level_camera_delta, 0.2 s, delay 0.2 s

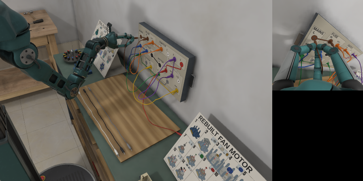R -17 565 1172, 97 2 25, 25 -8 -96, 0, tips 0 -14 152, 5 3 153, -4 2 153. Base. Camera 1766, 1 63 77, 100 -2 0

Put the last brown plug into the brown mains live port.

R503500501505489492503t500510495i485491490m515491490 B500500500
